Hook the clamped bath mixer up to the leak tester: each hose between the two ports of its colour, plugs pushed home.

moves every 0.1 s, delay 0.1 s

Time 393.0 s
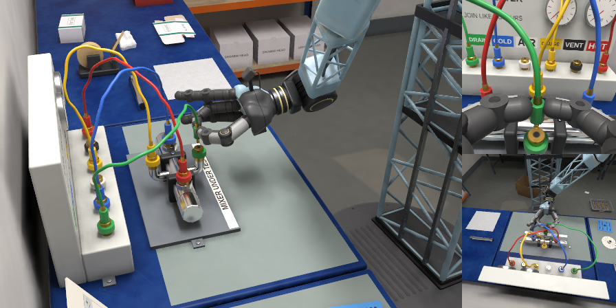C535 R482659503406520472471499596009t500481657i530603673m500514661r470593677e556550458

R500505501
R500505500
R500505500
R500505500
R500505500
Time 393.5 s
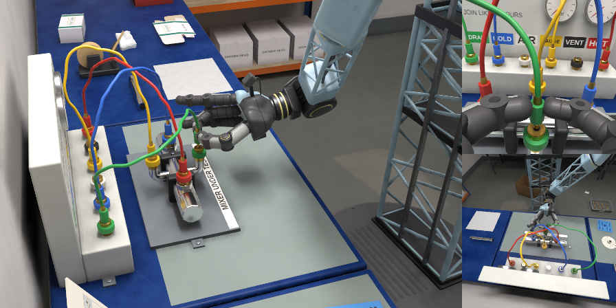C535 R482662503406519471471500596009t500481657i530603673m500514661r470594677e555553459

R500505500m500480488r500501499
R500506500t500513493m500477485
R500507500t500516492m500474482
R500506500t500518490m500471478e503505499
R500506500t500520488m500468475
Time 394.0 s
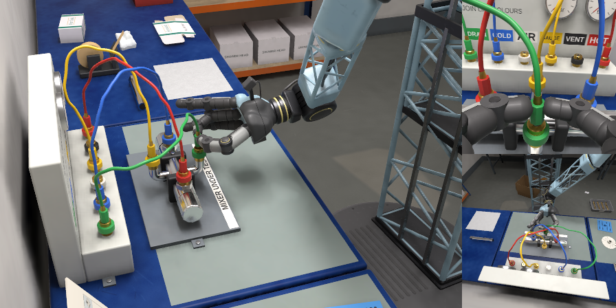C535 R482664504406518471471500596009t500482657i530603673m500514660r470594676e555555460

R500508500t500521486m500465472
R500509500
R500510500t500522486m500465473
R500510500
R501510500
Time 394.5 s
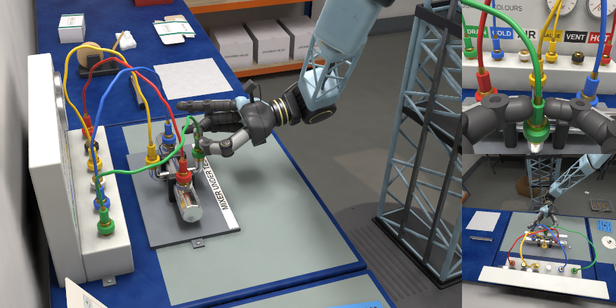C535 R482666503406518471471500596008t500482657i530603673m500514660r470594676e556557460

hold
hold
R500505500
R500500500t500517490i500503498m500472481
R500500500t500506497i500501499m500489495
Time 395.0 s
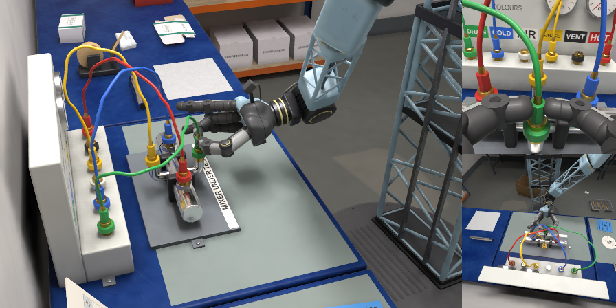C535 R482666503406519471471500596008t500482657i530603673m500514660r470594676e555557460

R500500500t500499500i500501500m500499500
Rm500499500
Rm500500499
Rt500500499i500501500m500500499
Rt500497499i500502499m500503499r500504498
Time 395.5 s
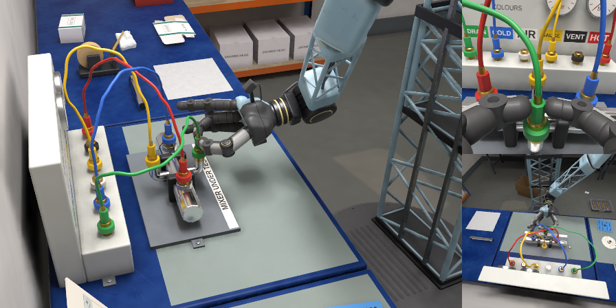C535 R482666504406519471471500596012t500480657i530603673m500516661r470594676e555556460

R499500500t500493500i500508495m500507499r500513494
Rt500493501i500508494r500520489
Rt500497501i500513490m500504500r500519488
R502499501i500509493r500515489
R515497504t500498500m500502500r500510492e507501496
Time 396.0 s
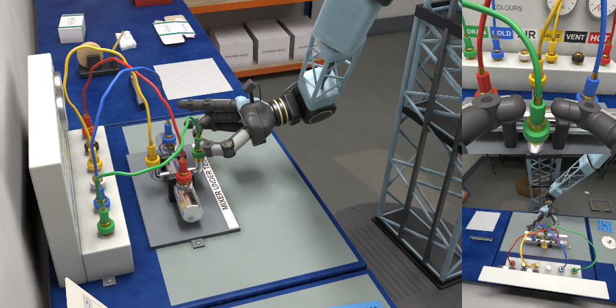C535 R482666503406519471471500596025t500474657i530611668m500522660r470615665e555556460

R530494507501500499500t500499500i500514488r500507495e512500493
R544489507502500496500r500504497e515490489
R549484503502500492500e516477486
R544482494504500487500i500508493e525461480
R536482485505500482500i500505496e542448473
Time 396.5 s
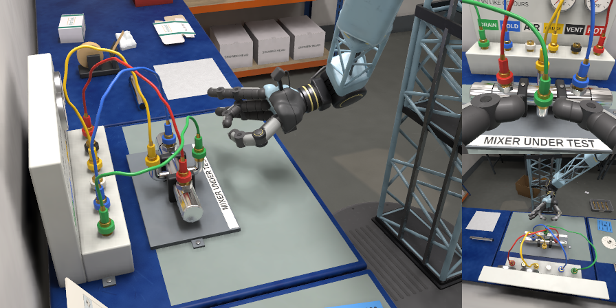C535 R501661506408528472471500596027t500473657i530620661m500524660r470625657e561552455

R527482479506500480500i500504496e552440473
R521482476506500480500i500501499
R517484476506500480500t500497500m500503500e542433487
R515486479506500481500t500494500m500507500e539436492
R518485479506500482500t500491501m500509500e519434504
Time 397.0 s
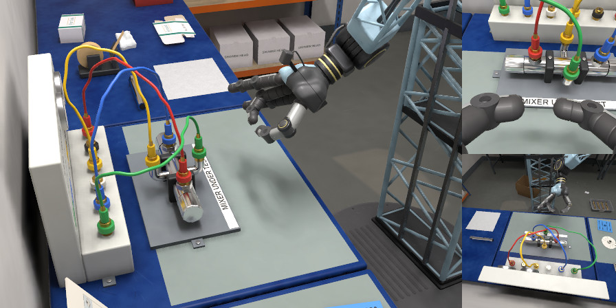C535 R514653495424560476470501595030t500472657i530625657m500526660r470624657e582521445

R517485482505501484500t500491502m500508502
R515487486505500485500t500494502
R517488487505500487500m500503501r500500499
R517489489504500489500
R510494494502500493500r500501499
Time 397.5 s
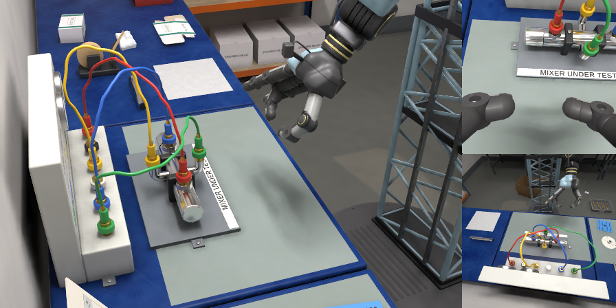C535 R524646486441579483471500596049t500463659i530625657m500535662r470623658e586490450

hold
R500500500
hold
hold
hold
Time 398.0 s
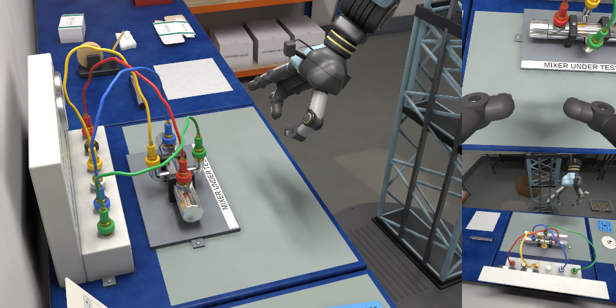C535 R526645485445582484471500596050t500463660i530625657m500536661r470625657e585484453

hold
hold
hold
hold
hold
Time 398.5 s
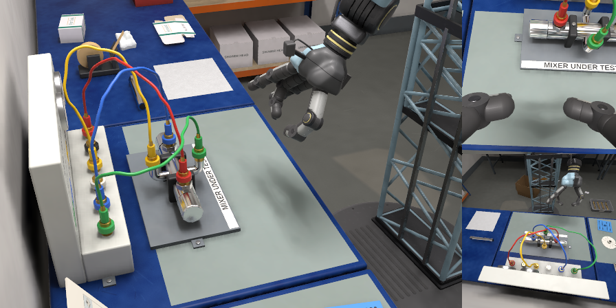C535 R526645485445582483471500596050t500463660i530625657m500536661r470625657e585484453

hold
hold
hold
hold
hold
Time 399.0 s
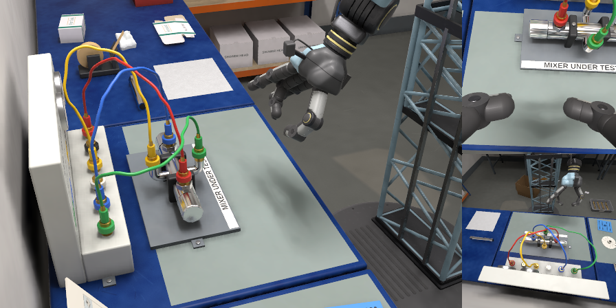C535 R526645485445582483471500596050t500463660i530625657m500536661r470625657e585484453

done
